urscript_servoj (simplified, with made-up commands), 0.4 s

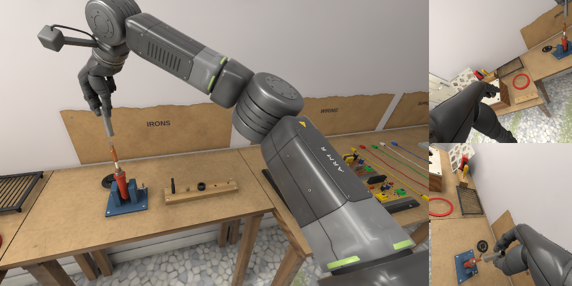R joints 114 15 -79 57 85 -77 18, 642 -43 350, 0 -1 -100, 90 44 -1, 9, tips 14 32 125, 24 54 125, 7 59 125, -10 43 56, -22 42 51. L joints 32 108 12 108 107 -86 21, 357 432 391, 0 0 -100, -100 0 0, 96, tips 15 12 123, 21 -106 124, 4 -106 125, -13 -107 122, -28 -104 102. Torso joints 231. Base. Head -31 28. Camera 122 -43 558, 71 -45 -54, -51 -86 5
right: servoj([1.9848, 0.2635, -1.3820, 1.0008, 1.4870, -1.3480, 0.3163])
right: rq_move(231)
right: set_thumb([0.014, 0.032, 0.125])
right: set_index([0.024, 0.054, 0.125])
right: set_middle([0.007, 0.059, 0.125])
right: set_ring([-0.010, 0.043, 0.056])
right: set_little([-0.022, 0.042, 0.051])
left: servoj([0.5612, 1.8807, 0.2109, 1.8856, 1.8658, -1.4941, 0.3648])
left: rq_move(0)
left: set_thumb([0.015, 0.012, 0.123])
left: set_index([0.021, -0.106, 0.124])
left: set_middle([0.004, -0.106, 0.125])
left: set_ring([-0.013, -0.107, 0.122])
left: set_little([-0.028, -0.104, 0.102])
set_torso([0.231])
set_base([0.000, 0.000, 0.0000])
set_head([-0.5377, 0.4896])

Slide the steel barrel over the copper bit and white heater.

right: servoj([1.9669, 0.2642, -1.3863, 1.0206, 1.4704, -1.3289, 0.3359])
right: rq_move(255)
right: set_thumb([0.015, 0.044, 0.121])
right: set_index([0.022, 0.048, 0.123])
right: set_middle([0.006, 0.052, 0.122])
right: set_ring([-0.011, 0.043, 0.055])
right: set_little([-0.021, 0.041, 0.051])
left: servoj([0.5627, 1.8793, 0.2099, 1.8854, 1.8655, -1.4949, 0.3649])
set_base([0.000, 0.000, 0.0001])
